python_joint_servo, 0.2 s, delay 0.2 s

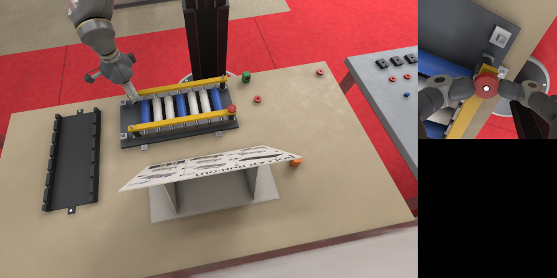R joints 22 42 -23 111 17 39 81, 436 -334 942, -2 -1 -100, -89 -45 2, 23, tips 0 -26 158, 30 95 176, 0 21 160, -30 94 176. Torso joints 881. Base. Camera 988 -84 1594, -44 2 -90, 11 99 -3
arm.servo_j([0.380, 0.736, -0.405, 1.930, 0.288, 0.673, 1.415])
arm.gripper.move(0.023)
arm.move_thumb(0.000, -0.026, 0.158)
arm.move_index(0.030, 0.095, 0.176)
arm.move_middle(0.000, 0.021, 0.160)
arm.move_ring(-0.030, 0.094, 0.176)
torso.move(0.881)
base.move(0.000, 0.000, 0.000)

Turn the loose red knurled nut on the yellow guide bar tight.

arm.servo_j([0.207, 0.817, -0.635, 1.915, 0.525, 0.804, 2.103])
arm.gripper.move(0.008)
arm.move_thumb(0.000, -0.021, 0.156)
arm.move_middle(0.000, 0.014, 0.157)
